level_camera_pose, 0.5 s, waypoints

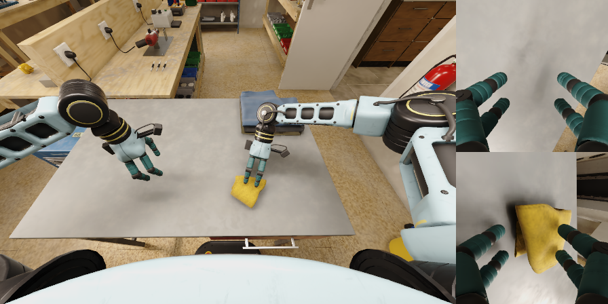R 88 494 238, -20 78 -59, -25 -63 -74, 61, tips 19 -39 131, 19 38 131, -19 39 131, -19 -39 131. L -229 395 231, 14 99 0, 34 -5 -94, 58, tips 19 37 131, 19 -37 131, -19 -37 131, -19 38 131. Base. Head 0 55. Camera 661, 0 82 57, 100 0 0
R522623310480578441475437426061t500500500i500500500m500500500r500500500 L443599308514599500534495406058t500500500i500500500m500500500r500500500 B500500500 E500500

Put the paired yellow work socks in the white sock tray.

R523622313491596474469472409061t500501500 Lt500501499i500499500m500499499
